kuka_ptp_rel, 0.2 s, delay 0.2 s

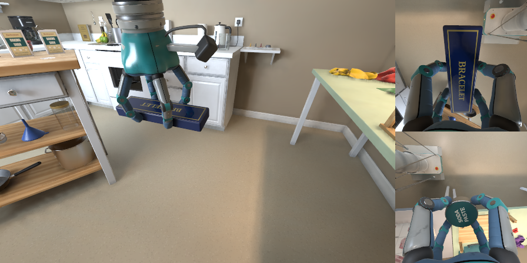R joints 94 46 -61 115 -81 99 -46, 382 -106 1145, 14 0 -99, 70 -70 10, 52, tips 0 -32 123, 33 0 123, 0 33 123, -32 0 123. L joints 69 55 -66 125 -104 91 -52, 387 190 985, 13 1 -99, -69 -71 -10, 66, tips 0 41 123, 37 0 123, 0 -38 123, -40 0 123. Torso joints 499. Base. Head 21 33. Camera 160 32 1112, 78 30 -55, 36 -93 0

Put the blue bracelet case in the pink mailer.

R: PTP_REL {A1 -0.08, A2 -0.06, A3 -0.08, A4 -0.33, A5 -0.10, A6 -0.02, A7 -0.31}
R: GRIP(36.8)
R: SET_middle({middle_x 0.0, middle_y -1.0, middle_z 0.0})
R: SET_ring({ring_x -0.1, ring_y 0.0, ring_z -0.9})
L: PTP_REL {A1 0.01, A2 -0.14, A3 -0.05, A4 -0.37, A5 0.01, A6 -0.06, A7 -0.23}
L: GRIP(51.3)
SET_base({forward -65.1, left 0.1, turn_left -0.08})
